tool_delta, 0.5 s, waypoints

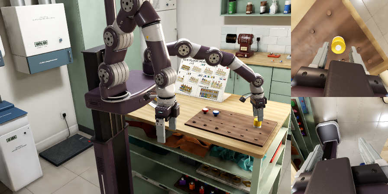R 54 490 855, 0 100 0, -48 0 -88, 94. L 606 679 1314, 15 99 0, -2 0 -100, 55. Base. Camera 759, -2 37 93, 100 6 0

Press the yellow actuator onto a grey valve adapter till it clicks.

R500500500 L498499501 B500500500
